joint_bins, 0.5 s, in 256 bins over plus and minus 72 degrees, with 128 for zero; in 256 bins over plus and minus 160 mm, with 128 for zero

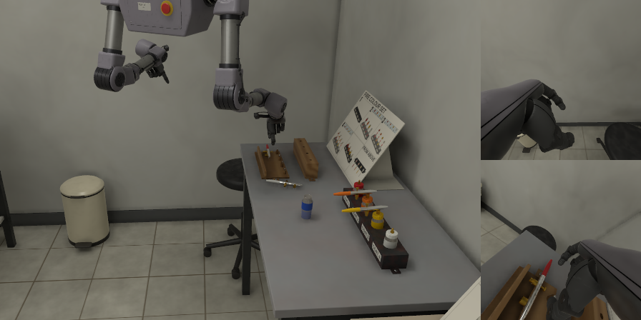R joints -19 5 99 22 -44 -35, 346 -265 68, 5 -6 -100, 90 44 1, 41, tips 15 9 119, 24 86 123, 5 43 74, -11 40 66, -27 37 59. L joints -23 1 124 -14 -58 63, 388 300 253, 36 -30 -88, -64 -77 0, 28, tips 15 -17 125, 23 -76 126, 5 -43 74, -11 -40 66, -27 -38 59. Torso joints 718. Base. Camera -1400 -940 826, 82 39 -42, 43 -90 1

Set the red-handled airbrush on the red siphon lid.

136 137 122 157 110 89 42 128 139 124 127 114 122 128 128 128 128 128 128 128 128 128 128 128 128 128 128 128 74 128 128 128 128 128 128 128 128 128 128 128 128 128 128 128 128 128 128 128
